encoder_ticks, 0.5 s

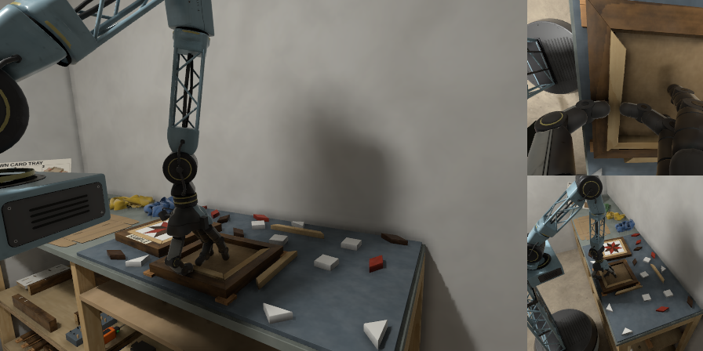R joints 23 45 12 142 44 -12 -47, 442 -81 47, 5 -1 -100, 98 -19 5, 14, tips 0 -20 158, 30 95 176, 0 17 161, -30 95 176. Torso joints 666. Base. Camera -181 -535 420, 92 36 -17, 36 -93 -4
2311,2555,2179,3659,2544,1917,1513,14,0,-20,158,30,95,176,0,17,161,-30,95,176,666,0,0,2048

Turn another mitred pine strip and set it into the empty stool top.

2303,2542,2171,3663,2549,1928,1510,19,0,-24,158,30,96,176,0,20,161,-30,94,177,666,0,0,2048
